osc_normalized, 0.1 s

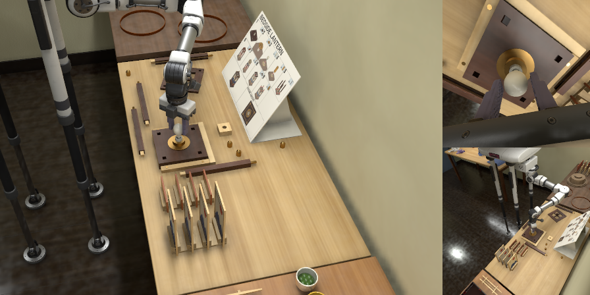R 486 -367 97, -1 -1 -100, 73 -69 0, 43. Base. Camera 297 -1649 1275, 18 69 -70, 97 -23 2

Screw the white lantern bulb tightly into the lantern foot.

[0.000, 0.003, 0.000, -0.001, -0.001, 0.323, 0.22, 0.000, 0.000, 0.000]
